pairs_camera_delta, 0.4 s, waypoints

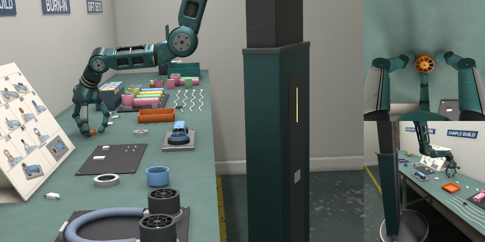R -301 30 1630, 5 98 21, 84 7 -54, 48, tips 0 -32 152, 29 17 152, -28 16 152. Base. Camera 379, -5 -98 -21

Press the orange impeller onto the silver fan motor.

position x=+0 y=+0 z=+1 grip=-29 thumb thumb_x=+0 thumb_y=+16 thumb_z=-4 index index_x=-17 index_y=-10 index_z=-6 middle middle_x=+16 middle_y=-10 middle_z=-5 | base forward=+0 left=+0 turn_left=+0.0
